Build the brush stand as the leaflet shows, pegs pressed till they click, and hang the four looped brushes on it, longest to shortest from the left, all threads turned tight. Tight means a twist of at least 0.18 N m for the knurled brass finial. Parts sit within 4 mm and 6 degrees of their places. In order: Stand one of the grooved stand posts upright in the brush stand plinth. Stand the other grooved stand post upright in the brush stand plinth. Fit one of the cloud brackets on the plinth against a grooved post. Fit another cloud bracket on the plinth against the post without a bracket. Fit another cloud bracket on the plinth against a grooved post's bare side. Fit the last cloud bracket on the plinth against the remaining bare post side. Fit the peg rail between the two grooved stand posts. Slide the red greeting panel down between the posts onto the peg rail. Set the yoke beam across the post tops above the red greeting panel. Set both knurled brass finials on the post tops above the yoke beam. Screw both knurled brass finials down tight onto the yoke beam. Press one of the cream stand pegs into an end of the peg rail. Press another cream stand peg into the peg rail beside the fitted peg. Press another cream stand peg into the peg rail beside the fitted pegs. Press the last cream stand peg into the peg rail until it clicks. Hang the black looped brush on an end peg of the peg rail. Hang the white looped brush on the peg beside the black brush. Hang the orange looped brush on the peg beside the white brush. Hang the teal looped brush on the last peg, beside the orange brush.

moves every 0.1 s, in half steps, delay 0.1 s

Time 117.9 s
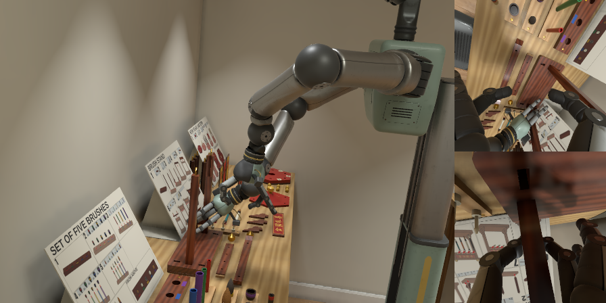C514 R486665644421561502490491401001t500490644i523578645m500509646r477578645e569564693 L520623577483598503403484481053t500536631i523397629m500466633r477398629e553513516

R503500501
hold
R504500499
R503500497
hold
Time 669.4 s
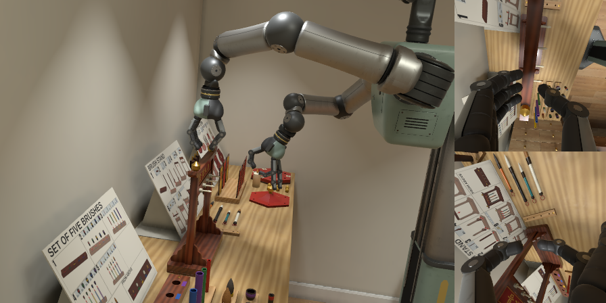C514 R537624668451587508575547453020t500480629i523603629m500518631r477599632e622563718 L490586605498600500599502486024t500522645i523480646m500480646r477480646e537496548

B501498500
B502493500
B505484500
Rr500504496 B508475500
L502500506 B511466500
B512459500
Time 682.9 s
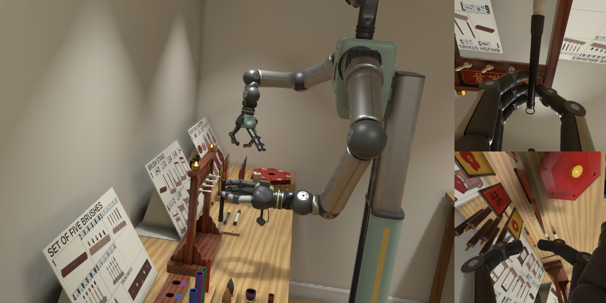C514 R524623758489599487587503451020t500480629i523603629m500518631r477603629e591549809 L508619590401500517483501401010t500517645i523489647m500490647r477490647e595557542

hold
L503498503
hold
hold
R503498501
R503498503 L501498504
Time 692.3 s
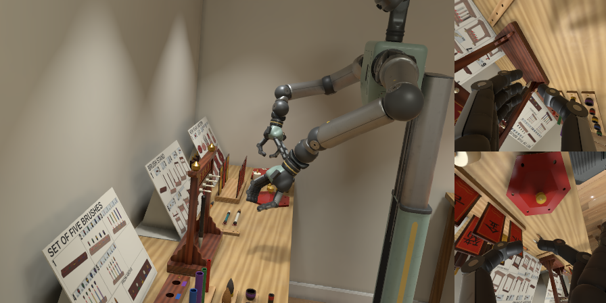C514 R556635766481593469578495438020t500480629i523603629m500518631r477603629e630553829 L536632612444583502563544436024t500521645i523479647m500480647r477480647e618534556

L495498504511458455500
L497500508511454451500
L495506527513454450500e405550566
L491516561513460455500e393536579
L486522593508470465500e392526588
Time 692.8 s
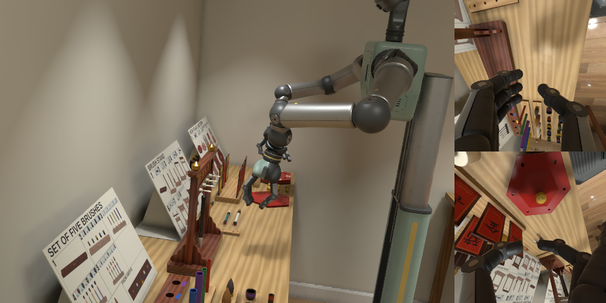C514 R556635766481593469578495438020t500480629i523603629m500518631r477603629e630553829 L535633613482598498594516471024t500521645i523479647m500480647r477480647e600546566

L487528612504484481500e404510585
L486530621500494494500e413496582
L488530620e420488584
L489530618e424482588
L487532618e434490596
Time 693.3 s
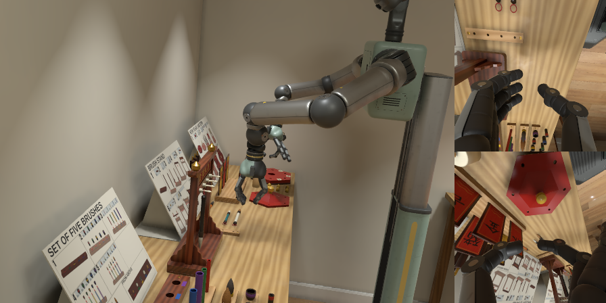C514 R556635766481593469578495438020t500480629i523603629m500518631r477603629e630553830 L531640641499600500599501486024t500521645i523479647m500480647r477480647e576548588

L484532617
L486532616
L488532616
L488534616
L491540595
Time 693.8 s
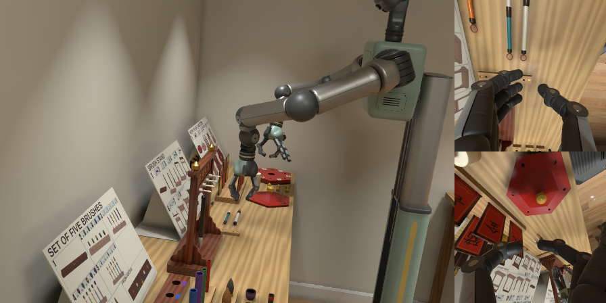C514 R556635766481593469578495438020t500480629i523603629m500518631r477603629e630553830 L526650673499600500599501486024t500521645i523479647m500480647r477480647e563551615

L497554559
L499558526
L500548506
L501530497
L503514497
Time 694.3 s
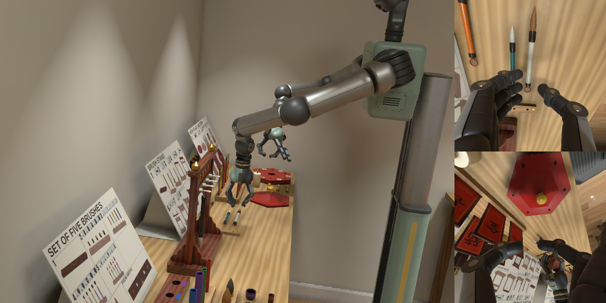C514 R556635767481593468578495438020t500480629i523603629m500518631r477603629e630553830 L525663688499600500599501486024t500521645i523479647m500480647r477480647e563558634

hold
hold
hold
hold
L502498495
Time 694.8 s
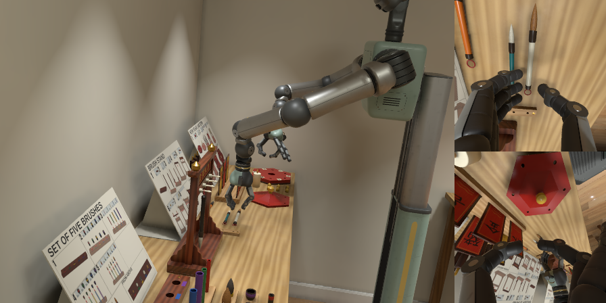C514 R556635767481593468578495438020t500480629i523603629m500518631r477603629e630553830 L525665688499600500599501486024t500521645i523479647m500480647r477480647e563559634

hold
hold
hold
L502516499500502500500e501500515
L502532499
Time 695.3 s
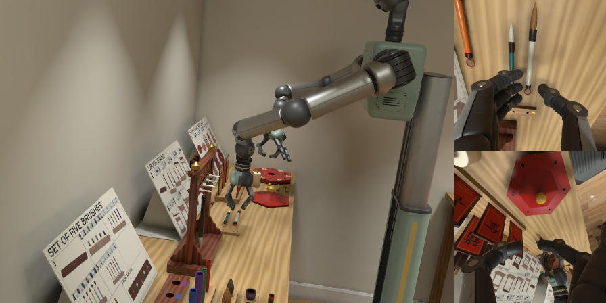C514 R556635767481593468578495438020t500480629i523603629m500518631r477603629e630553830 L525665688499600500599501486024t500521645i523479647m500480647r477480647e563559634

L502540499500502500500
L502540499
L502540499
L504538499
L501526497
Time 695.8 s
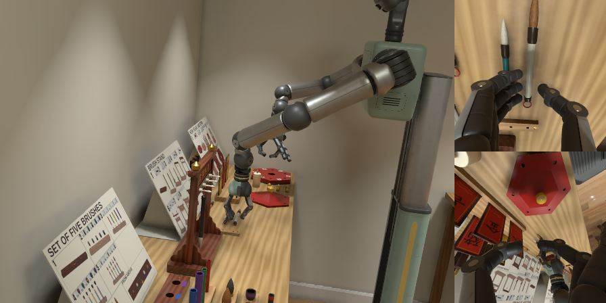C514 R556635767481593468578495438020t500480629i523603629m500518631r477603629e630553830 L525677688499600500599501484024t500521645i523479647m500480647r477480647e565563640

L501514497
L503508497
L503512497
Lt500497500i500504500m500504500r500504500
Lt500495500i500506500m500506500r500506500
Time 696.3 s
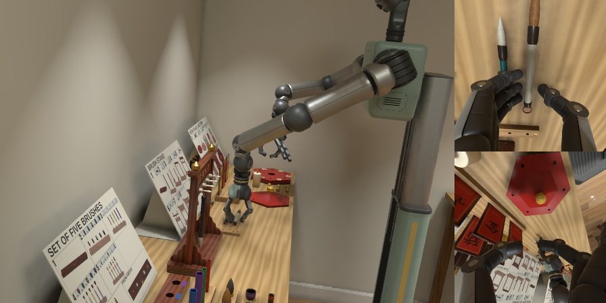C514 R556635766481593468578495438020t500480629i523603629m500518631r477603629e630553830 L524679688499600500599501484024t500522645i523479647m500480647r477481647e567565644

hold
Li500506500m500506500r500506500
Lt500495500i500506500m500506500r500506500
Lt500495500i500506500m500506500r500506500
Li500506500m500506500r500506500
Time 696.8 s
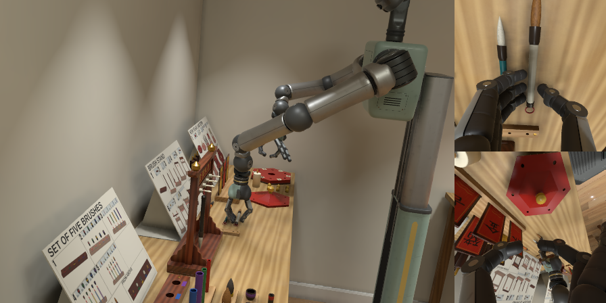C514 R556635766481593468578495438020t500480629i523603629m500518631r477603629e630553829 L525679688500600500599500484015t500521645i523487647m500488647r477488647e567565644

Lt500494500i500506500m500506500r500506500
Lt500499500i500506500m500506500r500505500
Lt500498499i500502499m500502499r500502499
Lt500492497i500503498m500503498r500503498
Lt500487495i500505497m500505497r500505497
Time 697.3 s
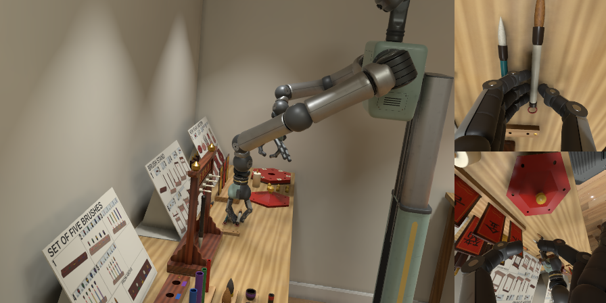C514 R556635767481593468578495438020t500480629i523603629m500518631r477603629e630553829 L524679688500600500599500484012t500522645i523492647m500493647r477493647e567565644

Lt500484495i500506497m500506497r500506497
hold
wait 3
L501508497
L501506497
L501504497501500502500
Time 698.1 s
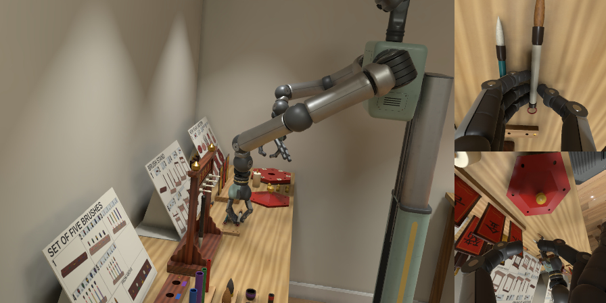C514 R556635767481593468578495438020t500480629i523603629m500518631r477603629e630553829 L525679688500600500599500484009t500520645i523492646m500493646r477494646e567565644

L501502497
L501500497
L501494497
L503486497500500500500
L504472499
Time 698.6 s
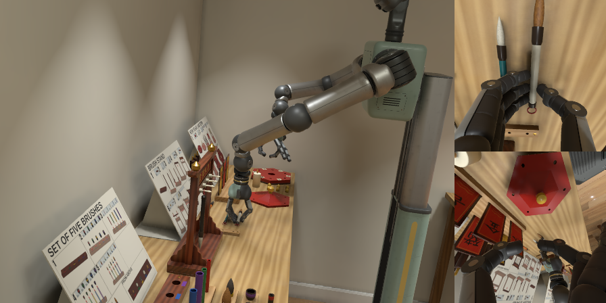C514 R556635767481593468578495438020t500480629i523603629m500518631r477603629e630553830 L525679688500600500599500484009t500519645i523492646m500492646r477493646e567565643

L504458494501502502500
L510448475498510511500
L512440453496520523500e497482401
L519442431493532533500e515492377
L523446414490540540500e528488365
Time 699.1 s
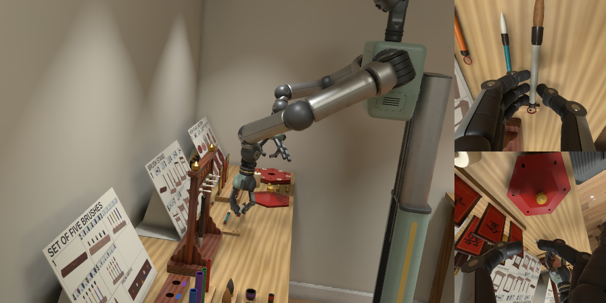C514 R556635767481593468578495438020t500480629i523603629m500518631r477603629e630553830 L526666681488599498596511473009t500519645i523491646m500492646r477493647e565560627

L525450407489542545500
L526450405490544547500
L524454412490542542500
L519462425490534536500
L513468439492528531500e535452429
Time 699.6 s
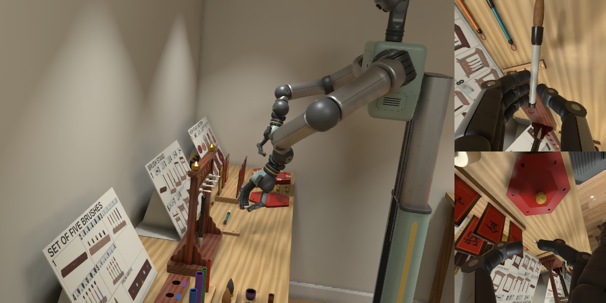C514 R556635766481593468578495438020t500480629i523603629m500518631r477603629e630553830 L532652658450587501568540439009t500519645i523491646m500492646r477493647e575552591

L511472444494526528500e528452444
L507472444490524530500e533468451
L500470442486522531500e540492459
L494466438485522534500e549506460
L486464435482522537500e548518469
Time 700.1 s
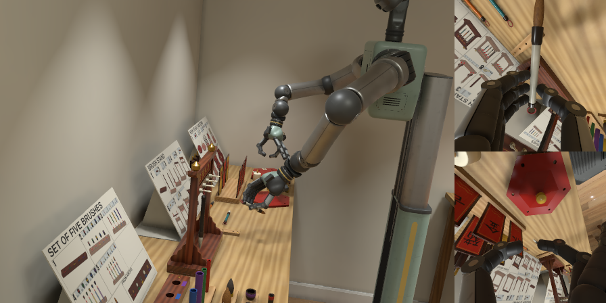C514 R556635766481593468578495438020t500480629i523603629m500518631r477603629e630553830 L533644643430571506541547422009t500519645i523491646m500492646r477493647e586543575

L471456423473524547500e554530473
L454448413466524556500e552532478
L446448409462522559500e531528492
L442446409459520561500e523526498
L444448414460520558500e520526501
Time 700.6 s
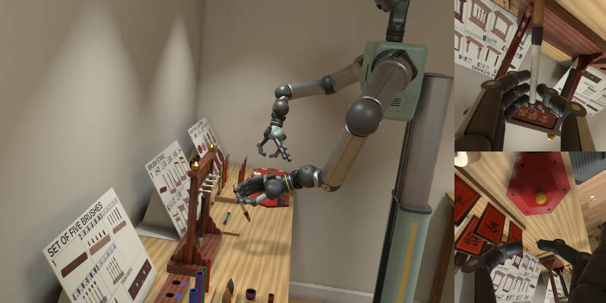C514 R556635766481593469578495438020t500480629i523603629m500518631r477603629e630553829 L522631621407536508504531405009t500519645i523491646m500492646r477493647e599548568

L447450415461520555500e517530504
L457458431470516546500e513528506
L472470453480510531500e511526507
L486484475489504517500
L498494494496502506500
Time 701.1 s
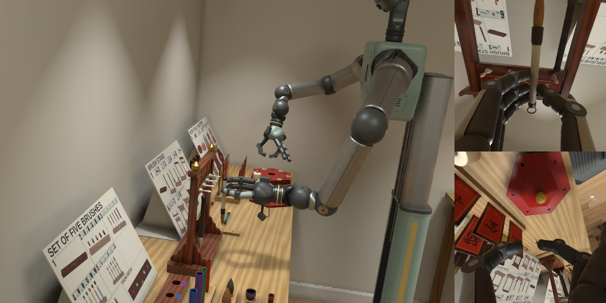C514 R556635766481593469578495438020t500480629i523603629m500518631r477603629e630553829 L510619603401501516484501401009t500519645i523491646m500492646r477493647e603553568

hold
L503498501500498500500
hold
L503500501
L499502503
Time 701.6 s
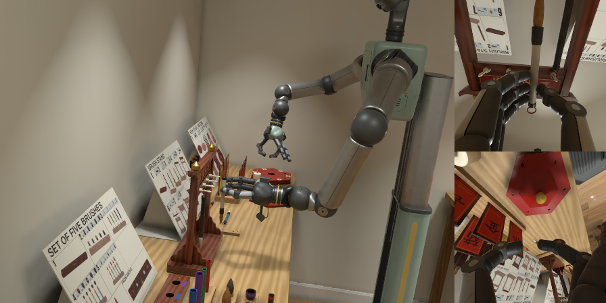C514 R556635766481593469578495438020t500480629i523603629m500518631r477603629e630553829 L510619603401500516484500401009t500519645i523491646m500492646r477493647e603554568

L489512506500498500500
L485522510
L485532510498498501500
L488536507
L493538505
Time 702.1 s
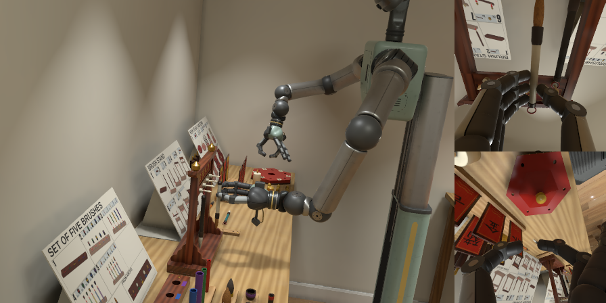C514 R556635766481593469578495438020t500480629i523603629m500518631r477603629e630553829 L506625604401500515485499401009t500519645i523491646m500492646r477493647e602559572

L493534503
L488520502
L484508504
L482500503
L480498503
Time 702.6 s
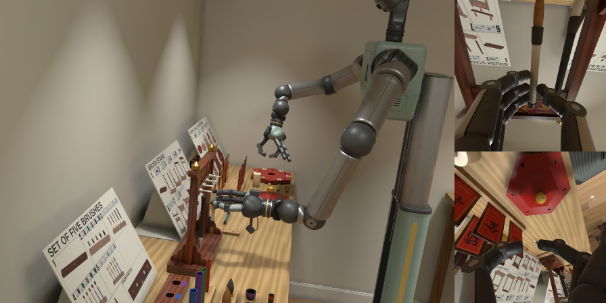C514 R556635766481593469578495438020t500480629i523603629m500518631r477603629e630553829 L503632605401500515485499401009t500519645i523491646m500492646r477493647e600566578

L482498503
L484500504
L493502503
L498502501
L503502501
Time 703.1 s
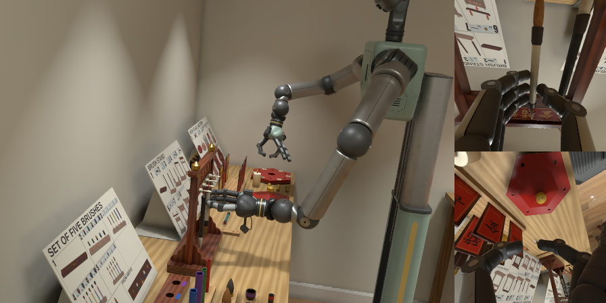C514 R556635766481593469578495438020t500480629i523603629m500518631r477603629e630553829 L498632606401500515485499401009t500519645i523491646m500492646r477493647e598567580

hold
hold
L502498499
hold
hold
L500498500
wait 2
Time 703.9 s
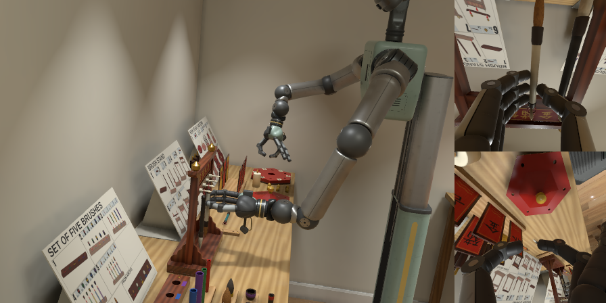C514 R556635766481593469578495438020t500480629i523603629m500518631r477603629e630553829 L498633606401500515485499401009t500519645i523491646m500492646r477493647e598567580

Lt500491497i500504498m500505498r500505498
Lt500498500i500501500m500501500r500501500
Lt500501500i500499500m500499500r500499500
hold
Lt500501500i500499500m500499500r500499500
Li500499500m500499500r500499500
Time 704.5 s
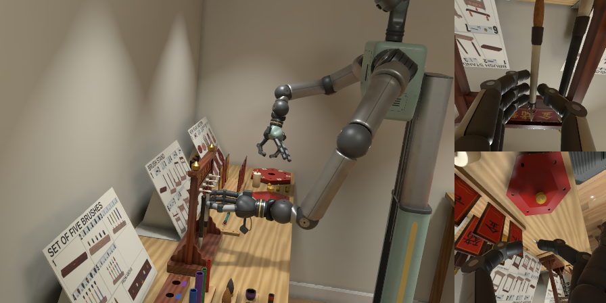C514 R556635766481593469578495438020t500480629i523603629m500518631r477603629e630553829 L498633606401500515485499401012t500521645i523490647m500491647r477492647e598567580

Lt500504500i500496500m500496500r500496500
Lt500507499i500490500m500491500r500491500
Lt500506499i500490500m500489500r500489500
Lt500503500r500491500
Lt500499500
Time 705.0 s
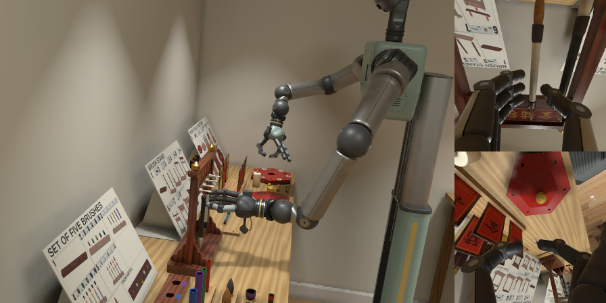C514 R556635766481593469578495438020t500480629i523603629m500518631r477603629e630553829 L498633606401500515485499401026t500526645i523481647m500482647r477483647e598567580

hold
Lt500497500
Lt500497500
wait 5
L501498504
hold
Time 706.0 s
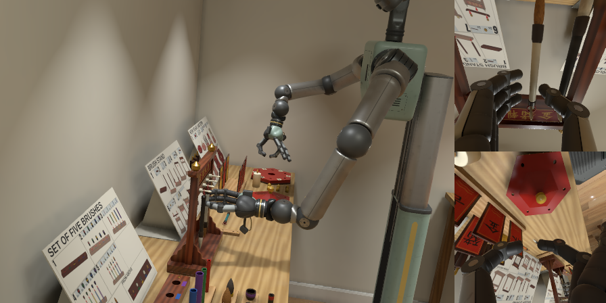C514 R556635766481593469578495438020t500480629i523603629m500518631r477603629e630553829 L498633606401500515485499401026t500523645i523479647m500479647r477479647e598567580

hold
hold
hold
hold
hold
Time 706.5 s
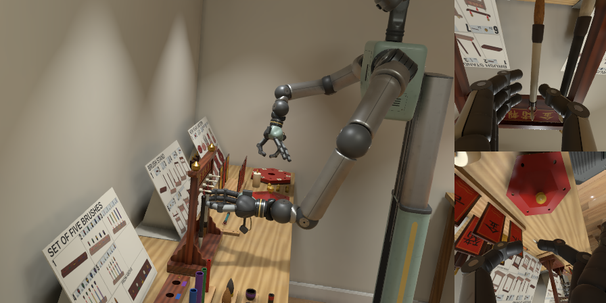C514 R556635766481593469578495438020t500480629i523603629m500518631r477603629e630553829 L498633606401500515485499401026t500523645i523479647m500479647r477479647e598568581

hold
hold
hold
L504496500
L516496498
L532498499502498499500t500498500i500501500m500502500r500501500
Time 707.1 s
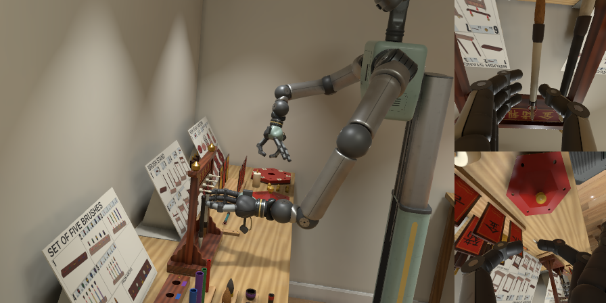C514 R556635766481593469578495438020t500480629i523603629m500518631r477603629e630553829 L498632606401500515485499401026t500523645i523479647m500479647r477479647e598567580

L550502513509496490500t500497499i500502499m500502499r500502499e507482480
L561506530517492478500t500499500i500501500m500501500r500501500
L559508555526486462500t500499500
L554512576535484451500
L552512585540482447500
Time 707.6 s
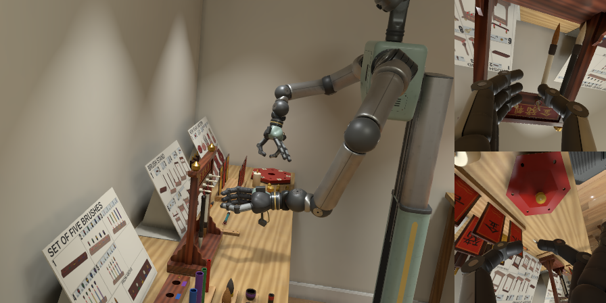C514 R556635766481593469578495438020t500480629i523603629m500518631r477603629e630553829 L512635614402519508495517402024t500521645i523480647m500480647r477480647e601561574

L553514589541482444500
L552514587541482444500e492462484
L549514580540482447500e488466490
L542510565532484456500e489474493
L532508550525488465500
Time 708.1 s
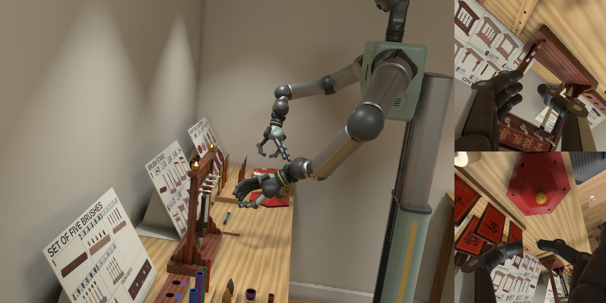C514 R556635766481593469578495438020t500480629i523603629m500518631r477603629e630553829 L525640637421561508528547416023t500521645i523480647m500480647r477480647e601552569

L518504525514494480500
L507500506505498492500
hold
hold
hold
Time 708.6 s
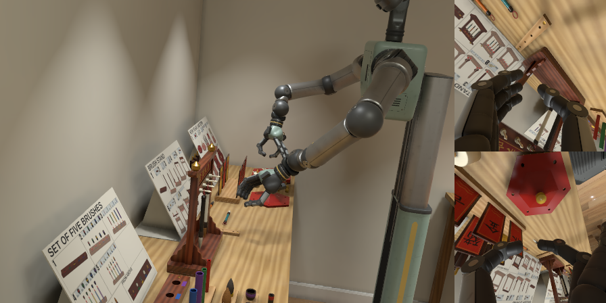C514 R556635766481593469578495438020t500480629i523603629m500518631r477603629e630553829 L529641642430570511538550422023t500521645i523480647m500480647r477480647e600549568

hold
L502500499
hold
L502500499
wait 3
B506494500
B518485500
B530476501
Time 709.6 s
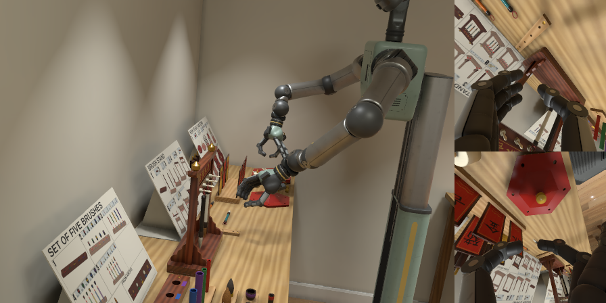C514 R556635767481593469578495438020t500480629i523603629m500518631r477603629e629553830 L528641642430570511538550422023t500521645i523480647m500480647r477480647e599549569

B539469501
B542465500
B543464500
B539467501
B530475501
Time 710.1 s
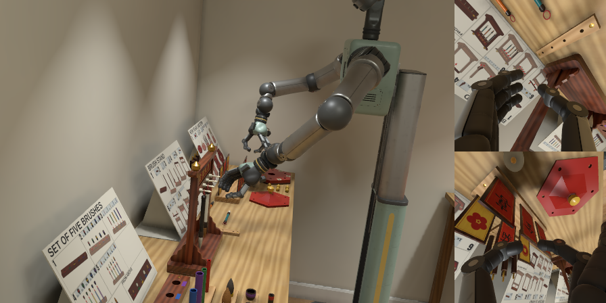C514 R537636787481593468578495438020t500480629i523603629m500518631r477603629e612553850 L510642663430570510538549422023t500521645i523480647m500480647r477480647e581550589

B519484500
hold
hold
hold
hold
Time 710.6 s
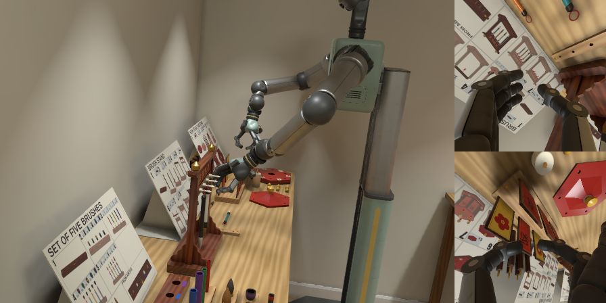C514 R530635795481593468578495438020t500480629i523603629m500518631r477603629e604553859 L503641671430570510538549422023t500521645i523480647m500480647r477480647e575549597

hold
hold
hold
hold
hold
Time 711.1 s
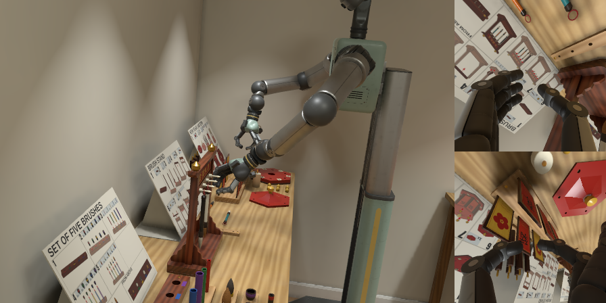C514 R530636795481593468578495438020t500480629i523603629m500518631r477603629e604553858 L503641671430570510538549422023t500521645i523480647m500480647r477480647e574550597

hold
L501498502504490488500
L498498505506478476500
L497496503506472472500
L498496501508472469500
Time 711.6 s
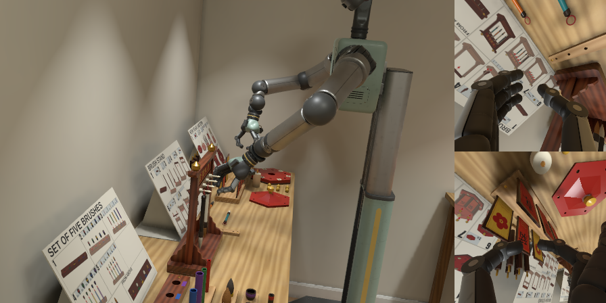C514 R530635795481593469578495438020t500480629i523603629m500518631r477603629e604553858 L503641671435576507548548426023t500521645i523480647m500480647r477480647e573549598

L499494498507470467500e449498534
L498494501509464462500e431492550
L494494500511458455500
L495498504511454449500e427498568
L496500512512450446500
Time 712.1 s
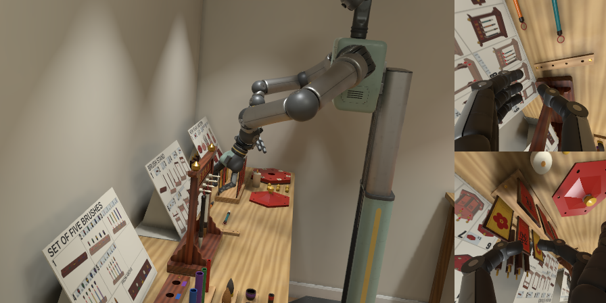C514 R530635795481593469578495438020t500480629i523603629m500518631r477603629e604553858 L503641671461592499580533450023t500521645i523480647m500480647r477480647e560549607

L493508543510456453500e426496588
L488522581509466462500e420494611
L480528606504480477500e429502623
L481532614e449516620
L482536616
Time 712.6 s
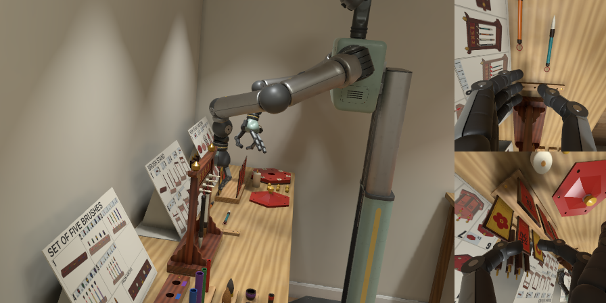C514 R530635795481593469578495438020t500480629i523603629m500518631r477603629e604553858 L500646686498600500598502483023t500521645i523480647m500480647r477480647e542548631

L483538613
L491546583
L495558549
L498556518
L501544502
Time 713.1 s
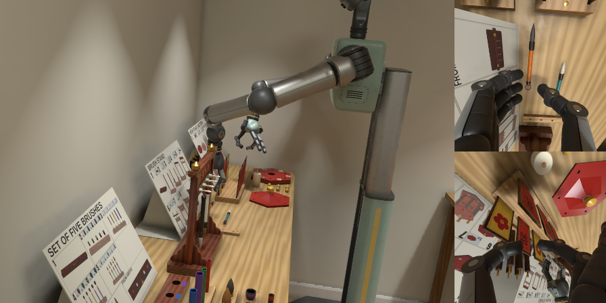C514 R530635795481593468578495438020t500480629i523603629m500518631r477603629e604553858 L495659711499600500599501483023t500521645i523480647m500480647r477480647e537556658

L501528497
hold
hold
hold
hold
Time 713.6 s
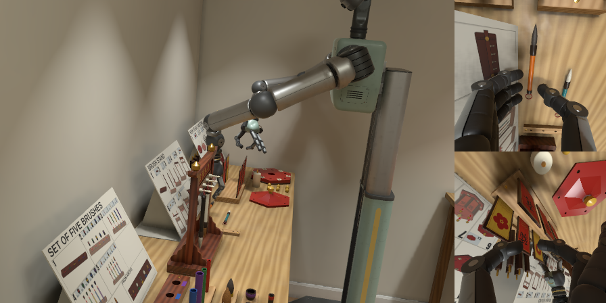C514 R530635795481593468578495438020t500480629i523603629m500518631r477603629e604553858 L495665712499600500599501483023t500521645i523480647m500480647r477480647e538559662

hold
hold
L503498497
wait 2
L506514500
L509530501502502499500
L509540501
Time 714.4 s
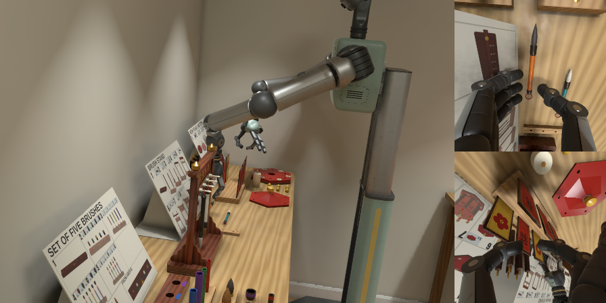C514 R530635795481593468578495438020t500480629i523603629m500518631r477603629e604553858 L495667712498600500599502483023t500521645i523480647m500480647r477480647e538559662

L504538500500500500500
L504540499
L502536499
L503528497
L503516497
